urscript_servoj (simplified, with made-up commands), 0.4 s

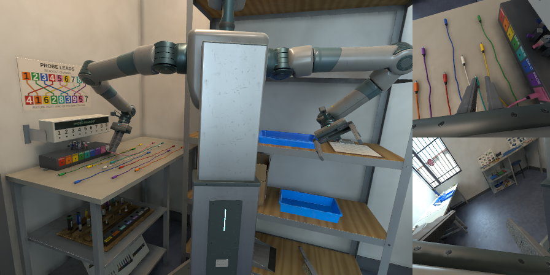R joints 69 111 -134 136 -84 93 -101, -117 -428 1048, -89 31 -33, 45 66 -60, 128. L joints 75 66 -111 90 -100 85 -4, 410 593 877, -42 27 -86, 53 84 0, 19. Torso joints 850. Base. Camera -889 128 1235, 98 -7 -20, -6 -100 4
right: servoj([1.2025, 1.9319, -2.3383, 2.3798, -1.4598, 1.6258, -1.7659])
right: rq_move(0)
left: servoj([1.3029, 1.1531, -1.9452, 1.5672, -1.7478, 1.4792, -0.0696])
left: rq_move(216)
set_torso([0.850])
set_base([0.000, 0.000, 0.0000])

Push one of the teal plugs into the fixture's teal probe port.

right: servoj([1.2026, 1.9311, -2.3391, 2.3790, -1.4594, 1.6256, -1.7667])
left: servoj([1.2565, 1.1531, -1.9279, 1.5302, -1.6755, 1.4527, 0.0432])
set_base([0.000, 0.000, 0.0003])
